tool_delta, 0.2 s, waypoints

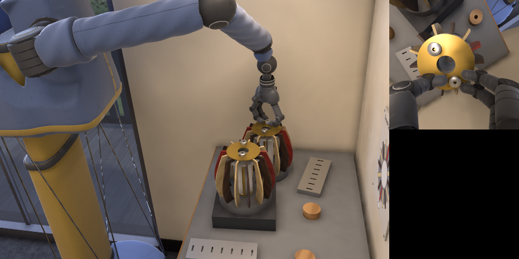R 223 854 1457, 0 100 0, -61 0 79, 25, tips 0 -25 158, 15 23 160, -15 23 160. Base. Camera 1071, -5 51 86, 100 10 0

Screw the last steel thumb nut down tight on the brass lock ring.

R500498501500500500501t500500500i500500501m500500500 B500500500
